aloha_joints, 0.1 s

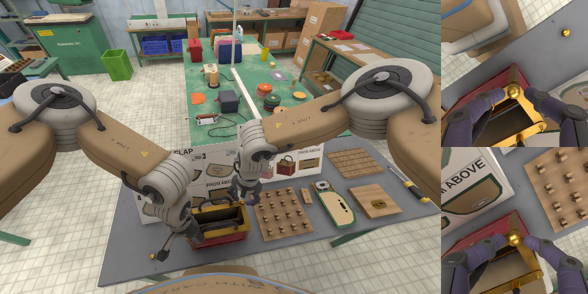R joints 96 -3 -126 91 -53 5 -65, 350 -78 165, 0 1 -100, -36 -93 -1, 23, tips 0 -20 145, 0 20 146. L joints 89 1 -118 118 -65 -13 93, 235 99 165, 0 0 -100, 36 93 0, 23, tips 0 20 146, 0 -20 147. Torso joints 662. Base. Head 0 48. Camera 95 0 730, 67 0 -74, 0 -100 0
[1.561, 0.014, -2.065, 2.052, -1.129, -0.231, 1.626, 0.18, 0.000, 0.020, 0.146, 0.000, -0.020, 0.147, 1.670, -0.057, -2.204, 1.584, -0.926, 0.082, -1.136, 0.18, 0.000, -0.020, 0.145, 0.000, 0.020, 0.146, 0.662, 0.000, 0.000, 0.000, -0.001, 0.837]

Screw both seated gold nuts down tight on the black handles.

[1.561, 0.014, -2.065, 2.053, -1.128, -0.232, 1.624, 0.19, 0.000, 0.020, 0.146, 0.000, -0.020, 0.147, 1.671, -0.062, -2.205, 1.580, -0.929, 0.087, -1.142, 0.19, 0.000, -0.019, 0.146, 0.000, 0.020, 0.146, 0.662, 0.000, 0.000, 0.000, 0.000, 0.837]
